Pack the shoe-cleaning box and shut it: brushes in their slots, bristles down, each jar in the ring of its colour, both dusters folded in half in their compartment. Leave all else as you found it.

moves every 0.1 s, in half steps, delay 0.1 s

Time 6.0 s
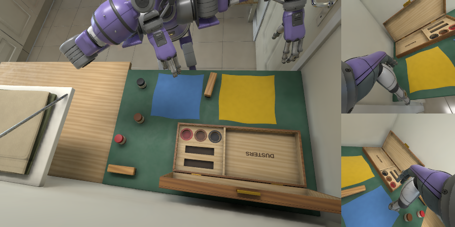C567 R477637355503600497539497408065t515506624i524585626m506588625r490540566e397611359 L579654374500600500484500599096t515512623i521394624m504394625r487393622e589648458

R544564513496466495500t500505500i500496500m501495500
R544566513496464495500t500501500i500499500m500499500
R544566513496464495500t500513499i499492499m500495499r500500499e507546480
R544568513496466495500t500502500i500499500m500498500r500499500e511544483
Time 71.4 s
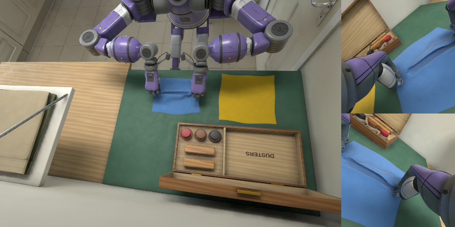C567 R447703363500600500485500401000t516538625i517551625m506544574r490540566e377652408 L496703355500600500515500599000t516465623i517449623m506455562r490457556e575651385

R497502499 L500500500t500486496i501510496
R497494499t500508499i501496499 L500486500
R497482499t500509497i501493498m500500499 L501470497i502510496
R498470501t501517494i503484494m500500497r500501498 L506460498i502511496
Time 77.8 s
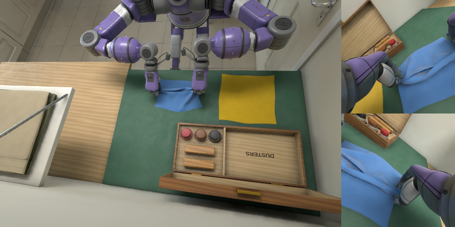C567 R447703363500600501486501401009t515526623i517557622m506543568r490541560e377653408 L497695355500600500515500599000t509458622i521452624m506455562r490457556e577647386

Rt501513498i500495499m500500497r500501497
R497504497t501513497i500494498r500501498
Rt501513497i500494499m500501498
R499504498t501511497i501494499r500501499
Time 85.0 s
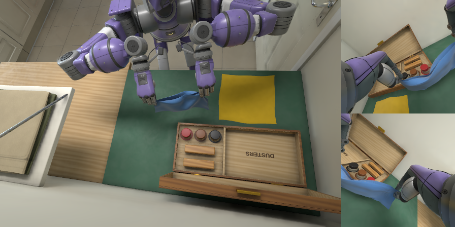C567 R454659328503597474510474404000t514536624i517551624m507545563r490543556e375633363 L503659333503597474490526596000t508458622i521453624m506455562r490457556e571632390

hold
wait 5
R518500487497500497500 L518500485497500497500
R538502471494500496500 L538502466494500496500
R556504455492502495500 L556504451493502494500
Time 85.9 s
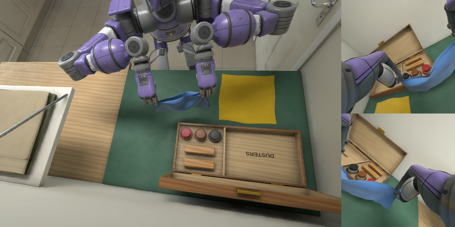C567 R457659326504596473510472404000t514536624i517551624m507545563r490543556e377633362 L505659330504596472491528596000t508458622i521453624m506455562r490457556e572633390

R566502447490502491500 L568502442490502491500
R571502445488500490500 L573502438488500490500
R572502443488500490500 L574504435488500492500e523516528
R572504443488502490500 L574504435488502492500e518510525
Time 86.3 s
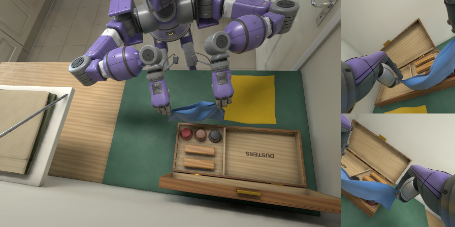C567 R471660315509594466507465406000t514536624i517551624m507545563r490543556e388635356 L520660318510594466493535594000t508458622i521453624m506455562r490457556e577637396

R575504444488502490500 L574502435488502490500
R575502444488500490500 L574502435488502490500
R572502443488500490500 L573504434488500492500
R572502443488502490500 L571502434486500492500
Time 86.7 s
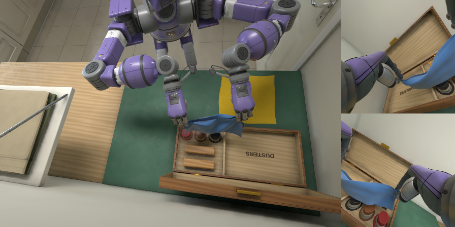C567 R487660302515590459503458409000t514536624i517551624m507545563r490543556e402637351 L536660304516590459497542591000t508458622i521453624m506455562r490457556e580640400

R573504444488502490500 L571502434486502490500
R574504446488500490500 L573502434488502490500e499508498
R571502445488500490500 L571504434488500492500e495504491
R571502445488502490500e574500502 L569502435488500492500
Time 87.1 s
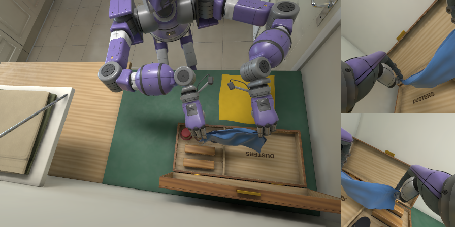C567 R503661290521585452499451413000t514536623i517551624m507545563r490543556e417640349 L553661290522585451501550587000t509458622i521453624m506455562r490457556e580643400

R574504446488502490500e576490508 L571504434488502490500
R574502446488500490500e584482513 L571502432488502490500
R572504447488500490500e590496517 L569504433488500492500
R569504446488500490500e594518522 L564506433486500492500
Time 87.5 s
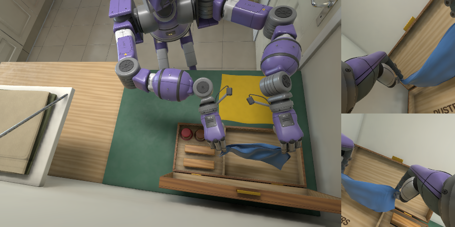C567 R520661279526579445495444417000t514536623i517551624m507545563r490543556e434638351 L569661275527579445506556583000t509458622i521453624m506455562r490457556e578644395

R564518450488500492500 L561518436488502492500
R544532458491502493500 L542534448492502495500
R523550470 L519550465495500498500
R508560482499500496500 L503558480499500498500
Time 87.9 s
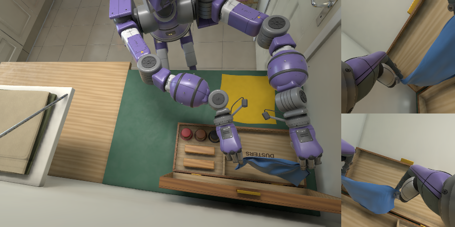C567 R531666269530574440491439421000t514536623i517551624m507545563r490543556e453644357 L580666264530574439509561579000t509458622i521453624m506455562r490457556e571646387

R502556493501500497500 L501556491504500499500
R499544509508500499500 L501546508508500499500
R503534525513500499500 L502534523511500500500
R503526531514500497500 L503526531515498499500
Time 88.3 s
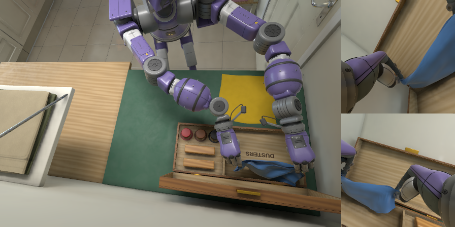C567 R532677269531576442491442419000t514536623i517551624m507545563r490543556e457650358 L581677263531576442510558581000t509458622i521453624m506455562r490457556e569652385

R502524529514500497500 L505524530514500497500
R502526527516500498500 L504524528515500499500
R502526527516500498500 L504526528516500498500
R502526529515500499500 L504524528516500498500
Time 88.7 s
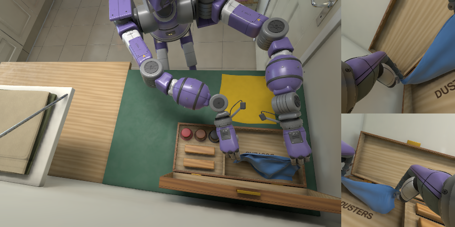C567 R533683276532581451490452413000t514536623i517551624m507545563r490543556e453651357 L582683270532581451510549587000t509458622i521453624m506455562r490457556e573651389

R502524529515500499500 L504524528515500499500e511486513
R502524529515500499500 L504524528515500499500
R502526529516500498500 L504526528516500498500
R502526529516500498500 L504526528516500498500
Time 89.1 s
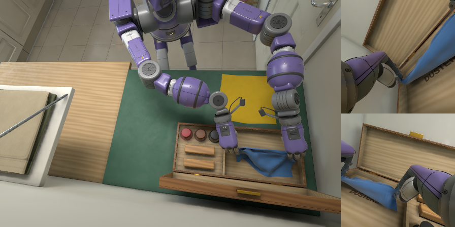C567 R533689282533585460489461409000t514536623i517551624m507545563r490543556e451652356 L583689277533586460511539592000t509458622i521453624m506455562r490457556e575649392

R504526528516500498500 L504526528515500499500
R504526528516500498500 L504526528515500499500
R504526528515498499500 L502526529516500498500
R503524525515500499500 L504524526514500497500
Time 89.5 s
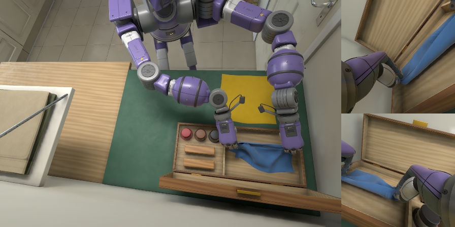C567 R534694289534589470489473404000t514536623i517551624m507545563r490543556e450654355 L584694283534589470511528595000t509458622i521453624m506455562r490457556e577649394

R502520521512500498500 L504520522512500498500
R503512514506500500500 L502514512508500499500
R500504504 L500504504
hold
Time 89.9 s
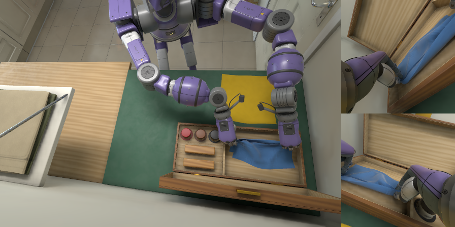C567 R534698293535591476489479403000t514536623i517551624m507545563r490543556e449655355 L584698287535591476511521597000t509457622i521453624m506455562r490457556e578649395

hold
Rt503516495
Rt502511497i501493497m500500502r500499502 Lt508495498i498507496m500500503r500500502
Rt501502499i499504500m500499507r500499505 Lt507504501i496495500m500501506r500502506
Rt501495500i498511501r500498509 Lt507511503i496486501m500501510r500501507
Rt501494501i498511501m500499508r500498508 Lt509513503i497484501m500501508
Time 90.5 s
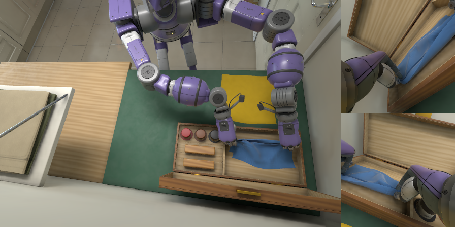C567 R534698293535591476489479403000t514536623i516554624m507544567r490542559e449655355 L584698287535591477511521597000t508459621i519450624m506456567r490459560e578649396

Rt501494501i499509501r500499505 Lt506510502i496486501m500500506r500501505
Ri499504501 Lt501504501i498495501
Rt500499500i500501500m500500502r500500501 Li499500500
R501500504502500499500t500504500i500497500 L501500502t499495500i500503500
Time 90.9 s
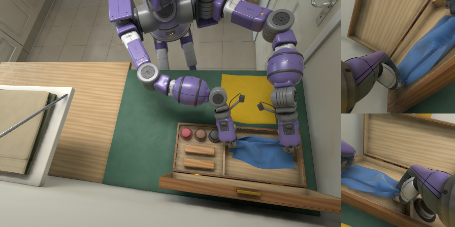C567 R534698293535591476489479403008t515530624i515564626m507543573r490540566e449655355 L584698287535591477511521597010t516471625i515435626m506456574r490460566e578649396

R503492520507500497500t500505500i501494500 L503492520508500499500t500493500i501506500
R505484535514500497500t500505500 L505484535515500499500t500493500
R502486529t500504500i501494500 L502486529t500494500i501506500
R502496512504500500500t500504500i501494500 L500496511504500500500t499495500i500506500
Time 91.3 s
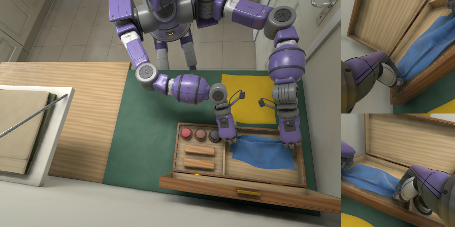C567 R535696298536592482488485402001t515535624i516559626m507543574r490540566e448654355 L585696292536592482511515598001t516464625i516441626m506456574r490460566e579647398

Rt500504500i501494500 Lt499495500i500506500
Rt500504500i501494499 Lt500494500i501506500
R500498500t500504500i501494499 Lt501496499i501504499
Rt500504500i501495499 Lt501490497i502510497m500500498r500500499
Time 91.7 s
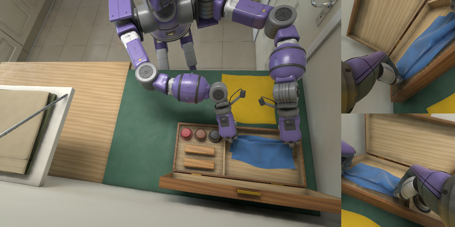C567 R535696299536592483488486402000t515539625i517552626m507543574r490540566e448653355 L585696293536592483511514598000t515459625i516446626m506456574r490460566e580647398

Rt500506500i500496499 Lt501493498i501506498m500500497r500500497
Rt500507500i500495499 Lt500495498i500503499m500500497
Rt500507499 Lt500496498i500502499r500499498
Rt500505498i500497499 Lt500498499i500499500m500500501r500500501
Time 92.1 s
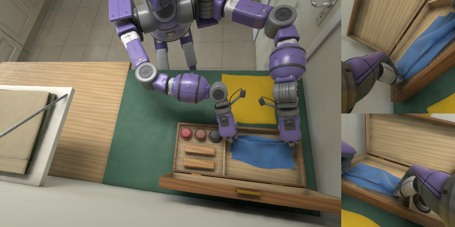C567 R535696299536592483488486402000t515541626i517552626m507543574r490540566e448653355 L585696293535592483511514598000t515460625i517449625m506456571r490460563e580647398

Rt500502498i500498499 Lt500497499i501500500r500500502
Rt501511496i502488496m500500498r500500498 Li500499500m500500502
Rt502518494i503482493m500500497r500500497
Rt502521493i504479491m500500497r500500497 Lm500500501r500500501
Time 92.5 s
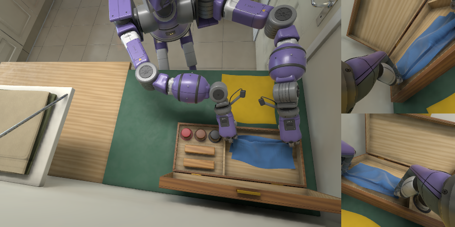C567 R535696299536592483488486402000t514542625i517552626m507543573r490540565e448653355 L585696293535592483511514598000t515461625i517450625m506456573r490460565e580647398

Ri503479491m500500497r500500497 Lt500497499
Rm500500497r500500497 Lm500500501
Rt502505497i500495498m500500497r500500497
Rt502500499i500502501r500501498
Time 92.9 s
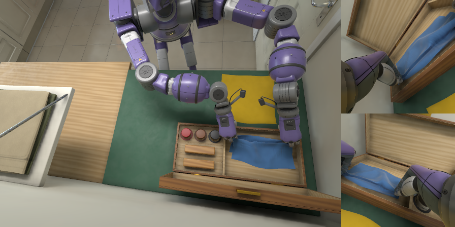C567 R535696299536592483488486402000t512542625i517550625m507543569r490540561e448653355 L585696293535592483511514598000t515461625i517450625m506456574r490460566e580647398

Ri500501500m500500501r500501502
Rt502505498i502496499
Rt502511497i502489496r500500502
Rt503517495i503483493m500501499r500500499
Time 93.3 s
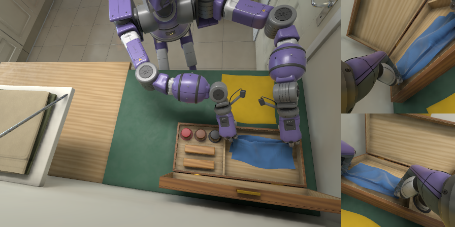C567 R535696299536592483488486402000t514541624i518552626m507543570r490541562e448653355 L585696293535592483511514598000t515461625i517450625m506456574r490460566e580647398

Rt503520493i503480491m500500497r500500497
hold
Rt504520493m500500497r500501497
Rt504511495i502490496m500500497r500501497
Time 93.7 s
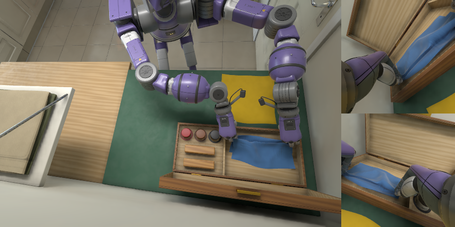C567 R535696299536592483488486402000t512543625i517551625m507543567r490541560e448653355 L585696293535592483511514598000t515461625i517450625m506456574r490460566e580647398

Rt503502498i501498499m500500497
Ri501498499m500501500r500501500
Rt502503498i501497499m500500502r500500502
Rm500500503r500499502
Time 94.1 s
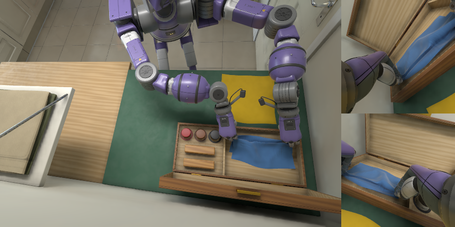C567 R535696299536592483488486402000t513541624i517552625m507544565r490543558e448653355 L585696293535592483511514598000t515461625i517450625m506456574r490460566e580647398

Rr500499502
hold
Rm500500501
hold
Li500498500
hold
hold
hold
hold
Ri501497499
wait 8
Lt500497499
Rt501503499
Ri500498499
hold
Li500499500
hold
